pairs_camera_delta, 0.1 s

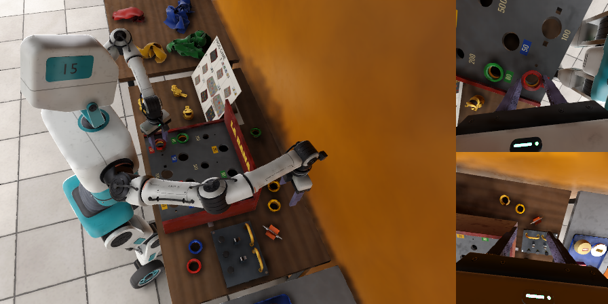R 220 147 1217, -6 56 83, 29 80 -52, 80. L -313 -43 1519, -6 55 83, -68 59 -44, 57. Base. Camera 1400, 6 -56 -83

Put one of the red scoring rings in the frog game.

R: position x=+0 y=+0 z=+0 | L: position x=-1 y=+2 z=+3 rotation rx=-0.1 ry=+0.2 rz=-0.1 grip=-10 | base forward=+0 left=+0 turn_left=+0.0
